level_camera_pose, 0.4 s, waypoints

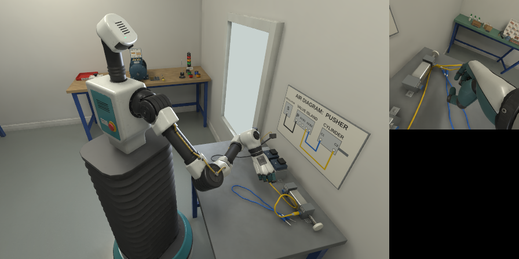R 355 739 685, 33 94 1, 17 -4 -99, 10, tips 17 29 106, 17 65 108, 6 43 74, -10 40 66, -21 39 59. Base. Camera 892, 0 55 83, 100 1 0
R589685421533594501517496401010t500500500i500500500m500500500r500500500l500500500 B500500500

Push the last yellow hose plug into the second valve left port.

R590688423536593501532489406004t501505498i501494498m500501499l500501500
